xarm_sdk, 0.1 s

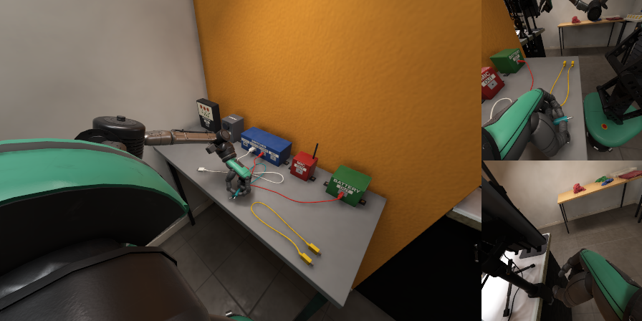R 611 -402 239, 77 -13 -63, -28 -95 -15, 10, tips 15 29 124, 15 65 125, 7 44 74, -10 40 66, -21 39 60. L 370 369 37, -46 -20 -87, -40 92 0, 1, tips 18 -34 107, 19 -55 109, 7 -44 66, -10 -42 59, -22 -41 53. Base. Head 43 38. Camera 85 59 553, 55 54 -64, 69 -73 -3
right.set_servo_cartesian([611.0, -401.8, 239.5, -166.9, -49.9, -26.8])
right.set_gripper_position(87)
right.move_thumb(15.4, 29.3, 124.0)
right.move_index(15.5, 64.5, 125.4)
right.move_middle(6.7, 43.7, 74.0)
right.move_ring(-9.8, 40.3, 65.9)
right.move_little(-21.5, 39.0, 59.6)
left.set_servo_cartesian([369.7, 368.6, 36.9, 179.8, -30.0, -156.3])
left.set_gripper_position(8)
left.move_thumb(18.2, -33.6, 106.7)
left.move_index(19.1, -54.9, 109.1)
left.move_middle(6.6, -44.1, 66.4)
left.move_ring(-10.2, -41.8, 59.0)
left.move_little(-21.6, -40.8, 53.4)
base.move(0.0, 0.0, 0.0)
head.move(43.3, 37.6)

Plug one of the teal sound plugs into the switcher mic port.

right.set_servo_cartesian([610.8, -401.8, 239.6, -166.9, -49.9, -26.8])
right.set_gripper_position(91)
right.move_thumb(15.5, 29.4, 124.1)
right.move_index(15.3, 63.9, 125.4)
right.move_middle(6.6, 43.9, 73.6)
right.move_ring(-9.9, 40.4, 65.7)
right.move_little(-21.4, 39.1, 59.5)
left.set_servo_cartesian([378.3, 370.7, 42.6, 179.8, -30.0, -146.8])
left.set_gripper_position(0)
left.move_thumb(18.2, -40.6, 102.7)
left.move_index(20.1, -45.9, 103.1)
left.move_middle(6.6, -44.1, 64.4)
left.move_ring(-10.2, -42.8, 57.0)
left.move_little(-21.6, -40.8, 52.5)
base.move(-0.1, -0.1, 0.0)
